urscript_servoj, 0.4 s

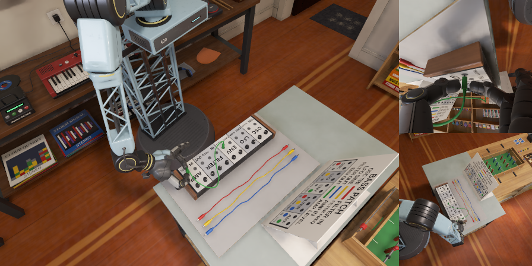R joints 50 61 -3 101 -119 -53 -66, 564 -354 880, 41 56 -72, -79 62 3, 17, tips 0 -22 157, 30 111 167, 0 19 160, -30 113 166. Torso joints 659. Base. Camera 941 -616 1787, -42 39 -82, 74 67 -6
servoj([0.8743, 1.0641, -0.0528, 1.7623, -2.0783, -0.9283, -1.1569])
rq_move(226)
set_thumb([0.000, -0.022, 0.157])
set_index([0.030, 0.111, 0.167])
set_middle([0.000, 0.019, 0.160])
set_ring([-0.030, 0.113, 0.166])
set_torso([0.659])
set_base([0.000, 0.000, 0.0000])

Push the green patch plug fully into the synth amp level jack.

servoj([0.8788, 1.0511, -0.0389, 1.7945, -2.0419, -0.8904, -1.1889])
rq_move(229)
set_thumb([0.000, -0.021, 0.158])
set_index([0.030, 0.124, 0.158])
set_middle([0.000, 0.018, 0.160])
set_ring([-0.030, 0.124, 0.158])
set_base([0.000, 0.000, -0.0001])
